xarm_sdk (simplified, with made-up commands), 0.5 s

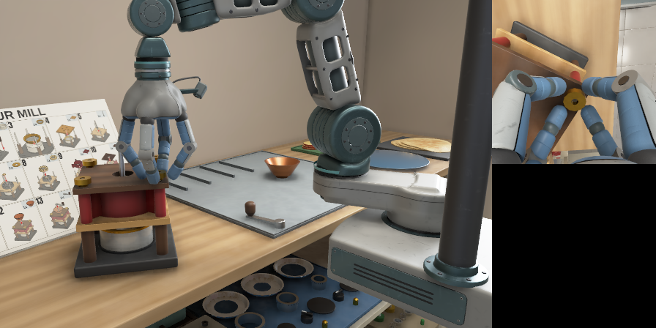R 383 385 184, 0 0 -100, -64 76 0, 33, tips 0 -26 158, 27 0 158, 0 26 158, -26 0 158. Base. Camera -265 817 397, 68 -69 -26, -71 -70 0
arm.set_servo_cartesian([383.4, 384.7, 184.2, 179.9, 0.0, -139.9])
arm.set_gripper_position(176)
arm.move_thumb(0.0, -26.4, 157.7)
arm.move_index(26.5, 0.0, 157.6)
arm.move_middle(0.0, 25.9, 157.8)
arm.move_ring(-26.3, 0.0, 157.6)
base.move(0.0, 0.0, 0.0)

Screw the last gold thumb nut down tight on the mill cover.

arm.set_servo_cartesian([383.2, 384.7, 184.3, 179.9, -0.1, -70.7])
arm.set_gripper_position(114)
arm.move_thumb(0.0, -20.4, 157.7)
arm.move_index(21.5, 0.0, 157.6)
arm.move_middle(0.0, 19.9, 157.8)
arm.move_ring(-21.3, 0.0, 157.6)
